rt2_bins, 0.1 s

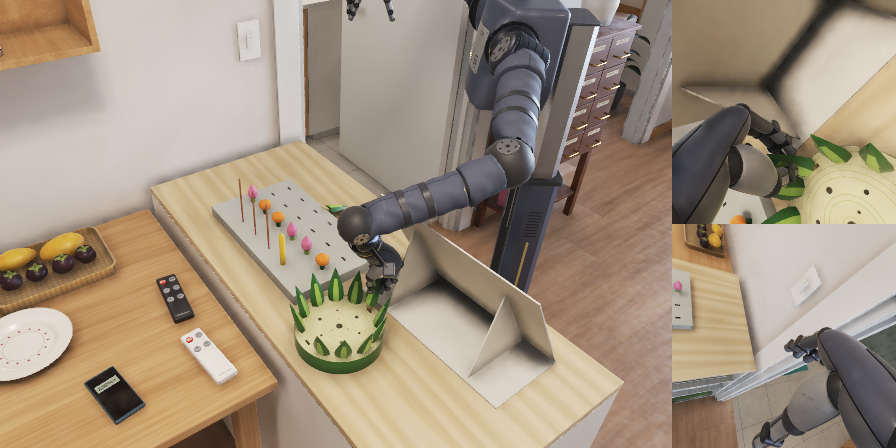R 401 -181 456, 0 0 -100, 100 0 0, 96, tips 15 -12 123, 21 106 124, 4 106 125, -13 107 122, -28 104 102. L 366 579 109, 23 -5 -97, 81 56 16, 7, tips 16 -37 124, 23 -58 125, 7 -59 125, -10 -41 62, -21 -40 56. Base. Camera 412 1485 959, 4 -80 -60, -100 -6 2

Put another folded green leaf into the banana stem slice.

0 128 128 128 128 128 128 0 128 128 128 128 128 128 128 128 128 128 128 128 128 128 128 128 128 128 128 128 128 255 128 128 128 128 128 128 128 128 128 128 128 128 128 128 128 128 128 128
